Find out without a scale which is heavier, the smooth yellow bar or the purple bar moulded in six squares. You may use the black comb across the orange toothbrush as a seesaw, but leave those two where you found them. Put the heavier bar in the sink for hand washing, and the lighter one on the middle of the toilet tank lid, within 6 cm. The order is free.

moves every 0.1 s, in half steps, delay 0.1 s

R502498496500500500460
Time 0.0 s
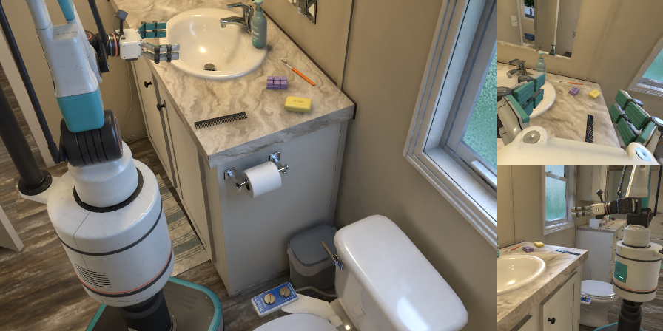C546 R438710577591518538539498408120e396612488

R510502501500504504460
R522508506499508508460
R543520513497512514460
R565530519497518518461
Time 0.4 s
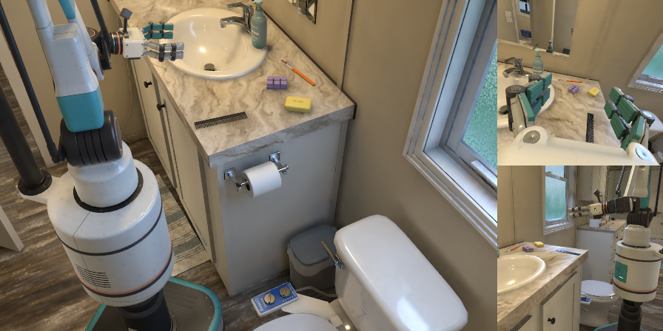C546 R443712579592523533534499406080e397612490

R580538524497522518500
R584542526497520518500
R586544527497518518500
R586544527497518518500
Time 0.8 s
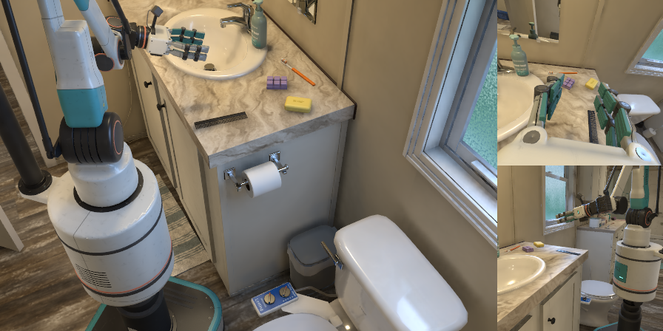C546 R461722585592536518519500402065e400614503

R586544529496516520500
R586546531498514520500
R586546529499514518500
R586546529499512518500
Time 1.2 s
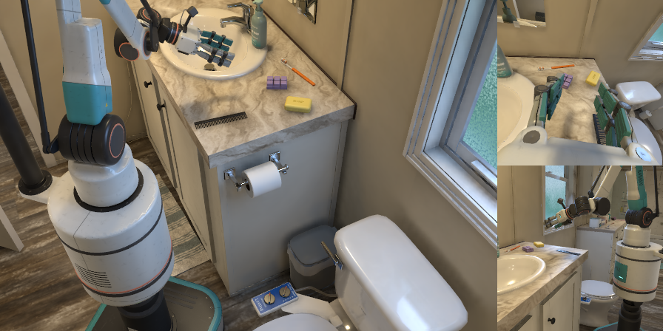C546 R480733592587549506507500400065e407619516

R584546528501510518500
R584548528501510518500
R584550528501510518500
R582552530501508518500
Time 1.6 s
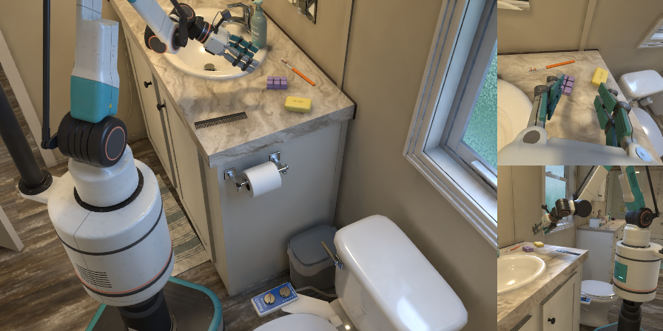C546 R499744599580560499499500400065e418625527

R574550528501506518500
R563546521501504516500
R545538515501502512500
R525530508501500508500
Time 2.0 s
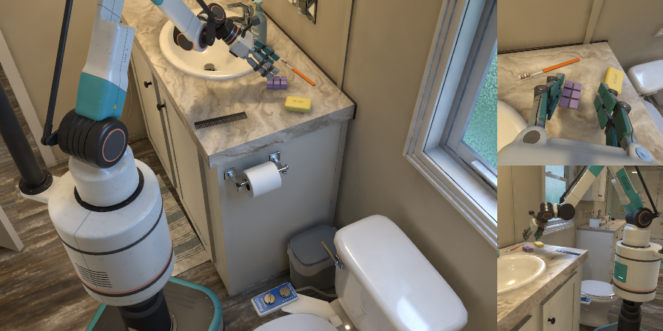C546 R513755604572569496495500400065e428633534

R512518503
R504506500500500502500
hold
R498496498
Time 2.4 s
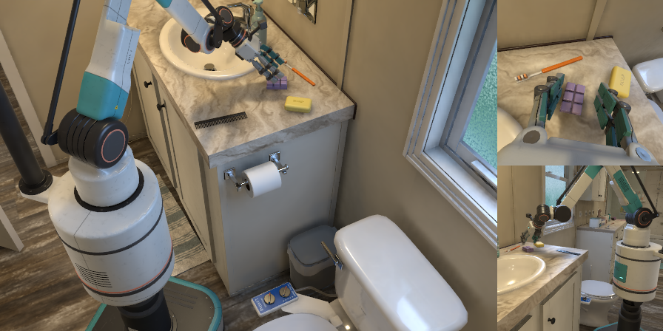C546 R515758605570571496495500400065e430634536

hold
R500506498
R502520500
R504528500
